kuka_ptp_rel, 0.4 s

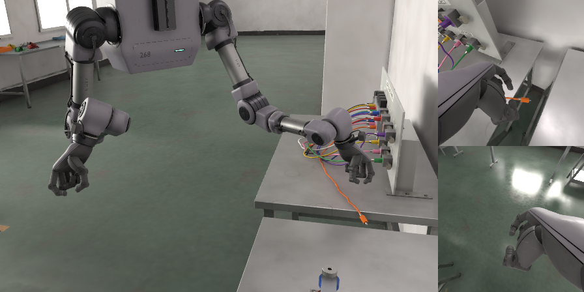R joints -23 5 136 -26 -110 138, 268 -391 217, 53 -9 -84, -64 -69 -33, 12, tips 15 28 108, 23 65 109, 5 43 74, -11 40 66, -27 38 60. L joints 19 11 73 -12 -79 100, 550 422 108, 30 -25 -92, 6 -96 28, 11, tips 16 -28 108, 22 -64 110, 5 -44 74, -11 -40 66, -27 -37 59. Torso joints 643. Base. Camera 1305 -612 710, -78 52 -35, 56 83 -4

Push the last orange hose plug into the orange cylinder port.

R: PTP_REL {A1 0.07, A2 -0.01, A3 -0.04, A4 -0.01, A5 -0.01, A6 -0.02}
L: PTP_REL {A1 -0.15, A2 -2.24, A3 -12.74, A4 -12.70, A5 16.72, A6 -8.98}
L: GRIP(11.1)
